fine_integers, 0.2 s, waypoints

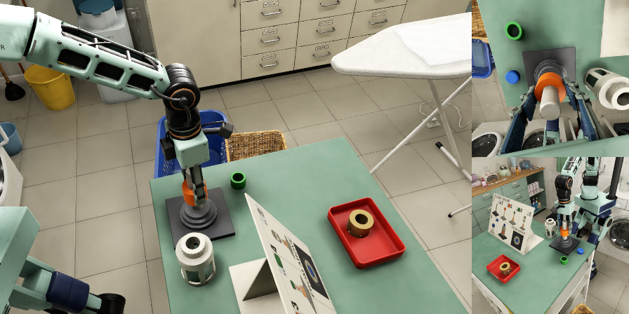R 467 221 978, -1 1 -100, 44 -90 -1, 54. Camera 588 -320 1652, -3 69 -73, 100 2 -2
46668,22077,97753,-30535,-7079,80,5396

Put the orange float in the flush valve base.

46695,22088,95317,-30539,-7093,2,4163
